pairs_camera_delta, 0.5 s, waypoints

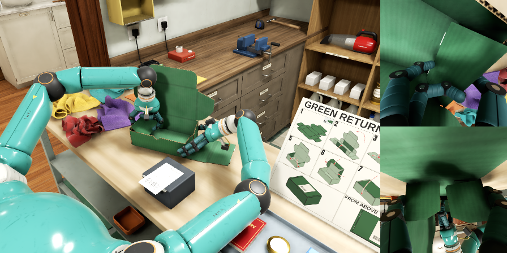R 0 48 1123, -76 30 58, -38 52 -76, 126, tips 0 -79 142, 12 80 142, -12 91 136. L -164 -3 1176, -8 69 72, -100 -3 -7, 24, tips 0 39 141, 12 -24 144, -12 22 97. Base. Camera 1555, -2 -83 -55

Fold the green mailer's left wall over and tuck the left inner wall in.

R: position x=+3 y=-5 z=-3 rotation rx=+0.4 ry=-0.2 rz=+1.1 grip=-7 thumb thumb_x=+0 thumb_y=+15 thumb_z=+6 index index_x=+0 index_y=-17 index_z=+7 middle middle_x=+0 middle_y=-13 middle_z=+7 | L: position x=-8 y=-2 z=+1 rotation rx=+0.0 ry=-1.5 rz=-0.2 grip=+2 thumb thumb_x=+0 thumb_y=-6 thumb_z=-1 index index_x=+0 index_y=-16 index_z=+1 middle middle_x=+0 middle_y=+0 middle_z=+1 | base forward=+0 left=+0 turn_left=+0.0
